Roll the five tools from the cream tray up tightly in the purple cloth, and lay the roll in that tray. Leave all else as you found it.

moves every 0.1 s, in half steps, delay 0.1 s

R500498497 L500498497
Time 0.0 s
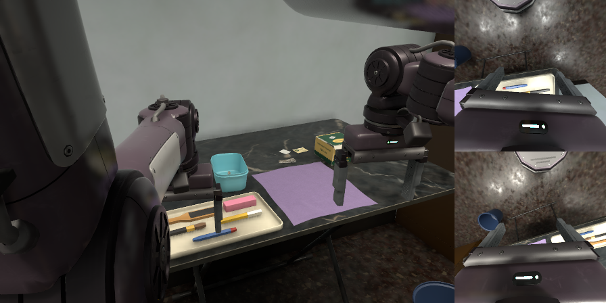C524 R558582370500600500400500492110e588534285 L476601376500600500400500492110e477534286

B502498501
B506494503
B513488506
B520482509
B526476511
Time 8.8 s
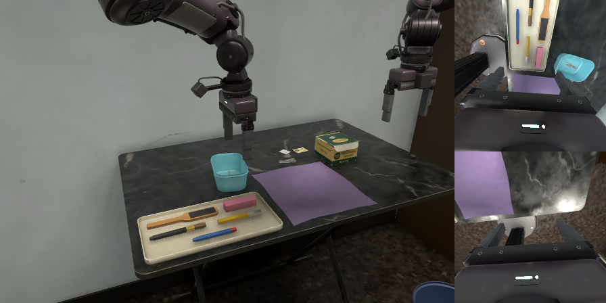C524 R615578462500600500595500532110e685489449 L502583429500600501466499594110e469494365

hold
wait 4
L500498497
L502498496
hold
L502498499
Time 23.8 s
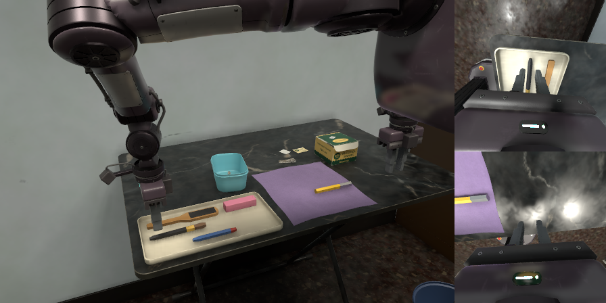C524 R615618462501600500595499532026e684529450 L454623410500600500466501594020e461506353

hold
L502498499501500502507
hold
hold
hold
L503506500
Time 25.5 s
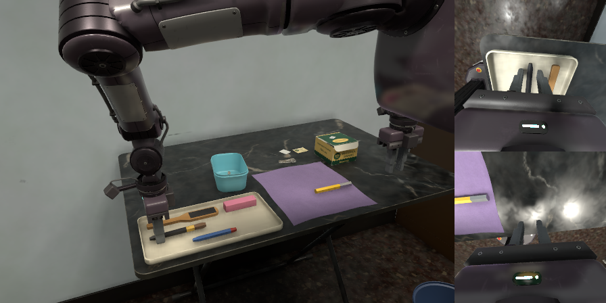C524 R615618462501600500595499531026e684529450 L454631411500600500466500594027e461509357

hold
hold
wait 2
L503498500500500500495
L503486500
L503456500
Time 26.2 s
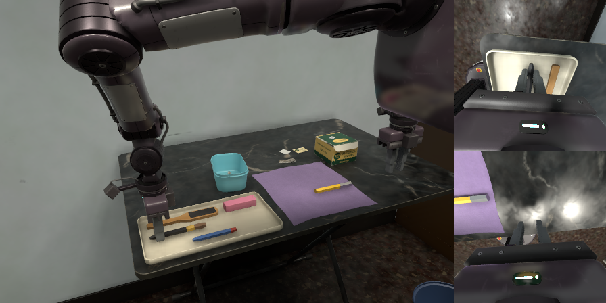C524 R615618462501600500595499531026e684529450 L454631411500600500466500594012e461509357

L514432504
L544432519500502500500
L570450536
L586476546498502501500e498500548
L595496549499504498500
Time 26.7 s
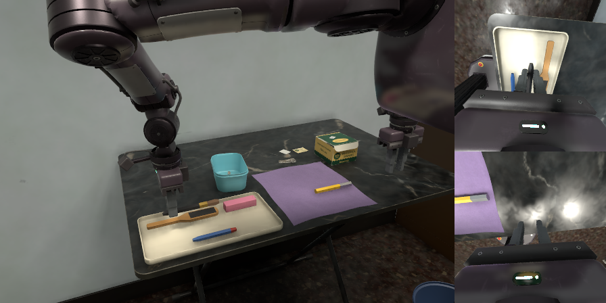C524 R615618461501600500595499531026e684529450 L465617416500600500467500594012e460506354

L599502551500504500500
R502498499 L599502548500502500500
L597500550500502500500
L597500550502504499500e519516583
L597502550502504499500e524512586
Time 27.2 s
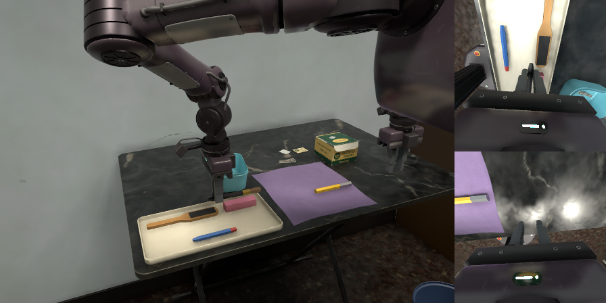C524 R615618462501600500595499531026e684529450 L492617430500600500470500595012e462509372

L596500551500504500500
L596500548
L597502550500502500500
L597502550502504499500
L596500548
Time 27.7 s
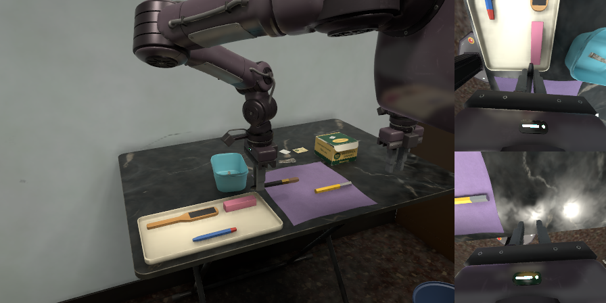C524 R615618462501600500595499531026e684529450 L519618444500600500473500596012e472514395

L596500548500502500500e567512579
L595500549500504500500
L596500551
L593506548502502499500
L589512546502504499500
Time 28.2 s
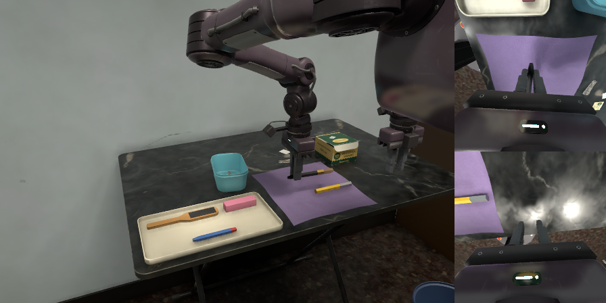C524 R615618462501600500595499531026e684529450 L546619458500600499475501597012e491519415

L574526537
L543544521
L515552506
L502544499
L497528497
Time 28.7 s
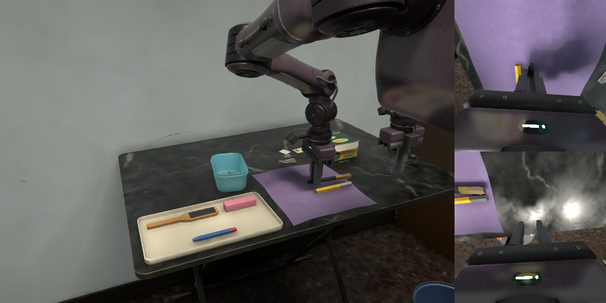C524 R615618462500600500595500531026e684529450 L560629465500600499477501597012e509526423

L499512498
hold
L499498498
hold
hold
hold
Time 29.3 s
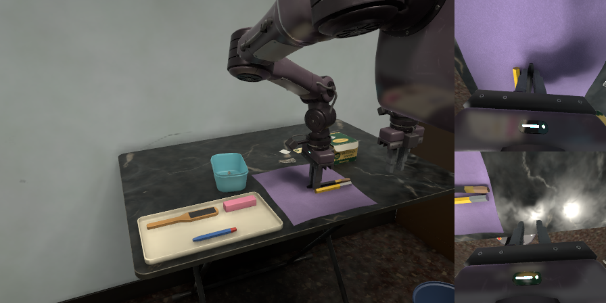C524 R615618462500600500595500531026e684529450 L560632465500600500477500597012e510528422

L496498495
hold
L497498497
hold
hold
L499498498498500501510
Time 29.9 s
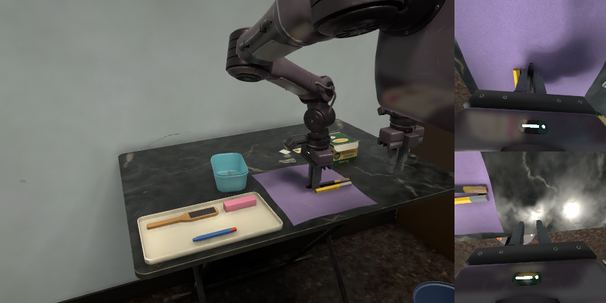C524 R615618462501600500595500532026e684529450 L559632465500600500477500597012e510528422

L499498498498500501506
hold
hold
hold
hold
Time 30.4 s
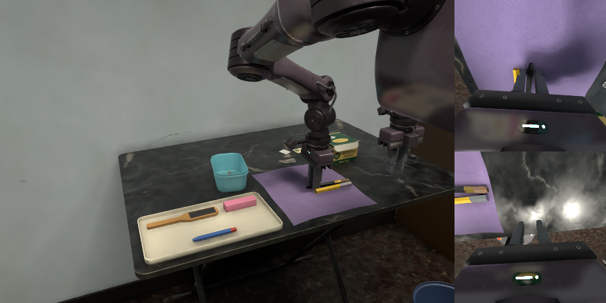C524 R615618462501600500595500531026e684529450 L559632465500600499477501597018e511528423

L499490496
L499460496
L491434492e473466502
L470432476e448460491
L445446457500498500500e429468473
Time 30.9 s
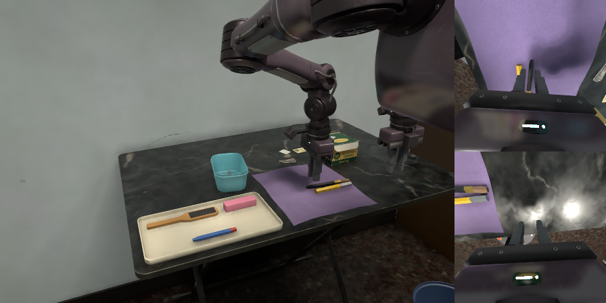C524 R615618462500600500595500531026e684529450 L558622464500600499477500597018e507524423

L426474441500496500500e421482456
L417498433500496500500e422492445
L413508432500496500500e425496437
L414506433500496500500e429490432
L414506433500496500500e435490427
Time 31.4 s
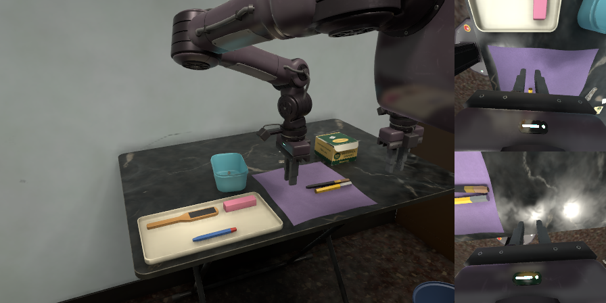C524 R615618462501600500595500532026e684529450 L536618448500600500474500596018e485519410

L416506435500496500500e440486423
L416506432500496500500e447484419
L414506433500496500500
L414506433500496500500
L414506433500496500500
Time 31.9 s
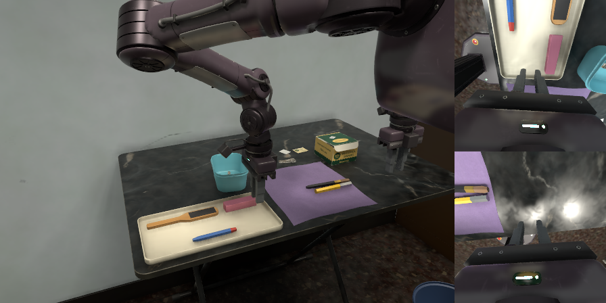C524 R615618462501600500595500531026e684529450 L512620430500600500470500595018e468514387

L416506432500496500500
L418506435500496500500
L423506441
L435504449498498501500
L458502465498498501500
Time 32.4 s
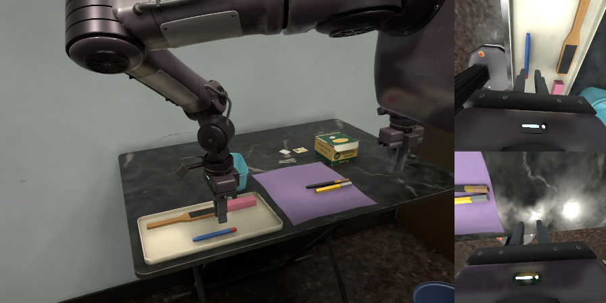C524 R615618462501600500595499531026e684529450 L489622413500600500467500594018e461509361

L479502481500498500500
L492500494
hold
L502498499
hold
hold
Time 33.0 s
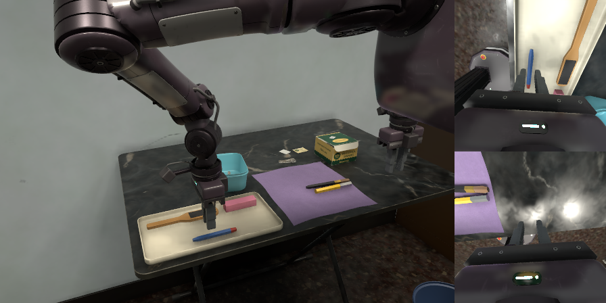C524 R615618462501600500595499532026e684529450 L484622410500600500466500594018e461508355

hold
L504498499
hold
hold
L502500499500500500510
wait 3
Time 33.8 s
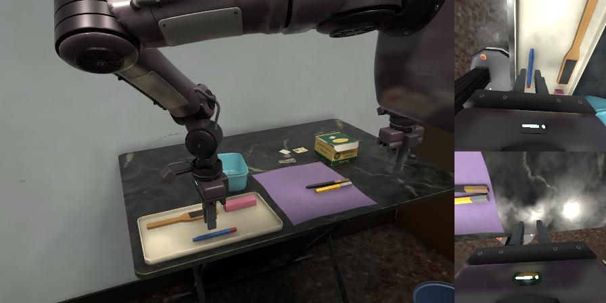C524 R615618462501600500595499531026e684529450 L485622410500600500466500594018e461508355

hold
L503512500
L503532500500498500500e500508526
L503540500
L501536502
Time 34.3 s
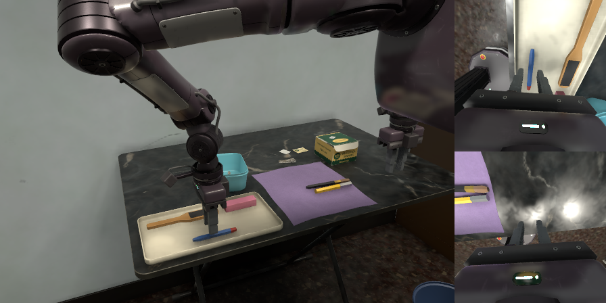C524 R615618462501600500595499531026e684529450 L485626410500600499465501594028e461509358

L500524497
hold
hold
hold
L502498499501500502480
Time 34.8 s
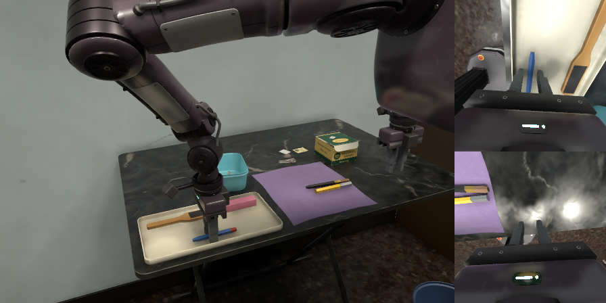C524 R615618462501600500595499532026e684529450 L485632410500600499465501594028e461511360

hold
hold
hold
hold
hold
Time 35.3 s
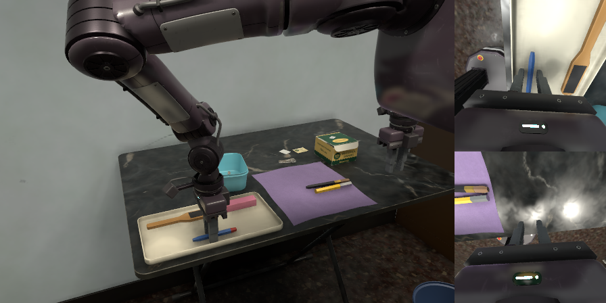C524 R615618462501600500595499531026e684529450 L485632410500600500465500594018e461511360

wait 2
L502498499500500500495
L502478499
L503448500
L517434512
L538434528
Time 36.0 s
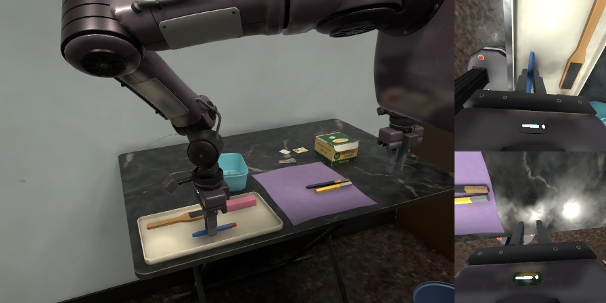C524 R615618462501600500595499532026e684529450 L485626410500600500465500594011e461509357

L559456544
L574486556499502498500e506512583
L581500561500504500500e514516599
L581502558
L581502558
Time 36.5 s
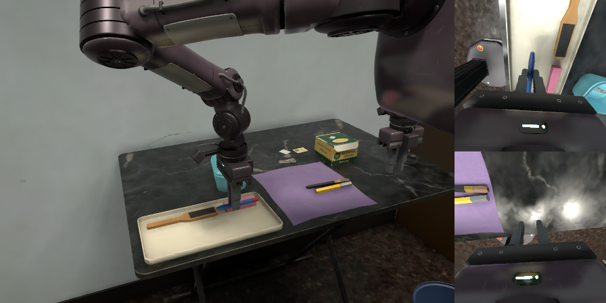C524 R615618462501600500595499531026e684529450 L502617423500600500466500594011e462510372

L581504558500502500500
L580504556
L581502558e550516586
L579502559502502499500e557516582
L579502559e562516576
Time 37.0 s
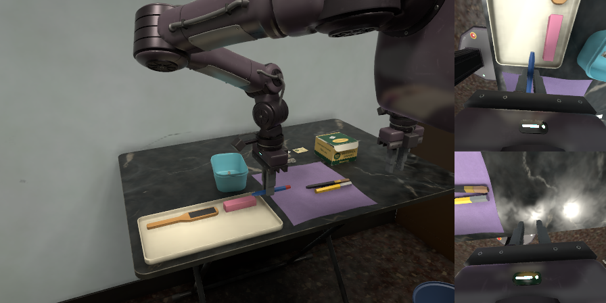C524 R615618462501600500595499531026e684529450 L524618439500600499467500594011e474516397

L574512553
L564524546500502500500
L541540528
L519548513
L503546500
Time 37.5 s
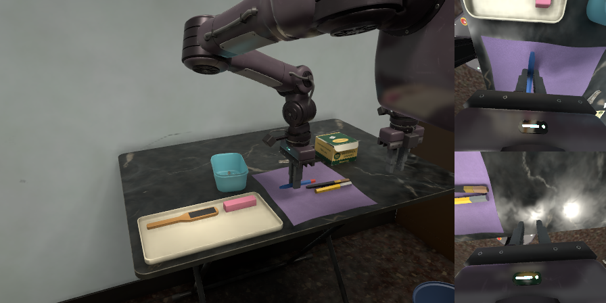C524 R615618462500600500595500532026e684528450 L543624453500600499469501595011e490522413

L499534498
L499518498
hold
hold
hold
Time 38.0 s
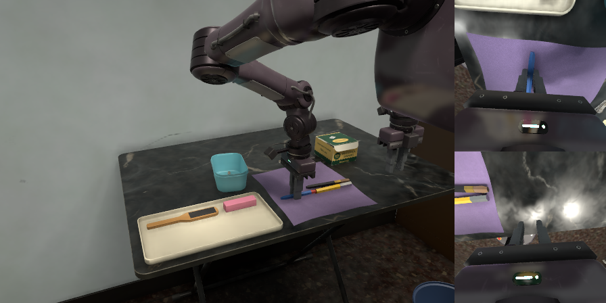C524 R615618462501600500595500532026e684528450 L544632453500600500469500595011e493526413

hold
L497500497
L496500498
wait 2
L500498497500500500510
L500498497500500500507
hold
L499498498
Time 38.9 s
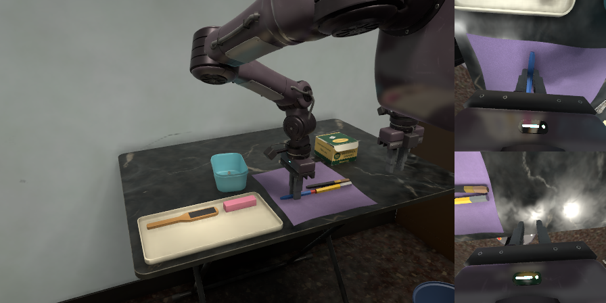C524 R615618462501600500595500531026e684528449 L543632453500600499469501595011e493526413

hold
hold
hold
L499478496
L497450497
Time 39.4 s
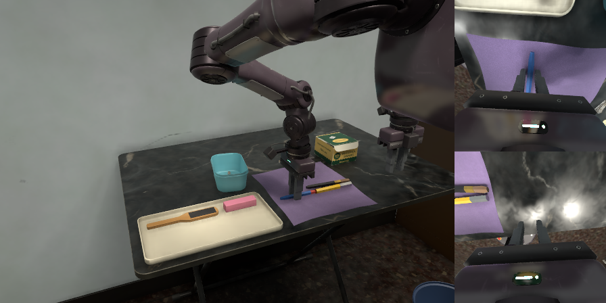C524 R615618462501600500595500531026e684528450 L543632453500600499469501595018e493526413

L482436494e472462494
L460436486
L437458479500498500500
L418490472
L408510469500498500500
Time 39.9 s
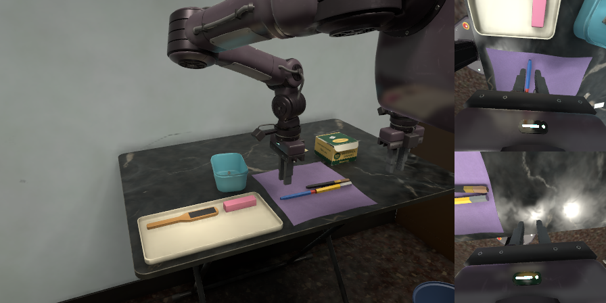C524 R615618462500600500595500531026e684529450 L533618450500600500468500595018e483518408

L406514471
L410512473500498500500
L415512472e469486453
L433510478
L455506485
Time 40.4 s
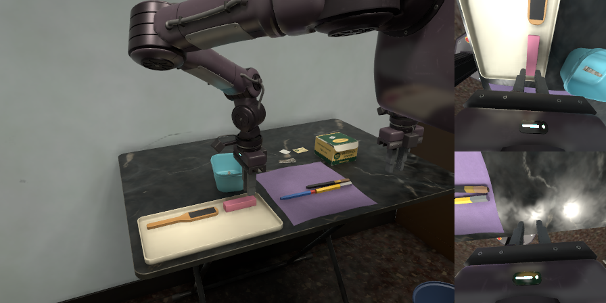C524 R615618462501600500595499531026e684529450 L508622443500600500467500594018e471515393

L477502491
hold
hold
hold
hold
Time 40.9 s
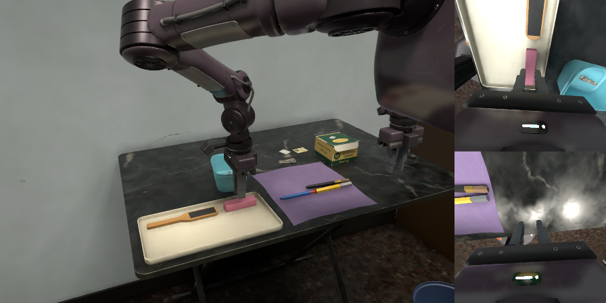C524 R615618462501600500595499531026e684529450 L503622442500600500467500594018e469514389

hold
L502500499
hold
L502498499
L502498499
hold
L502498499500498500519
hold
L500500497500500500500
hold
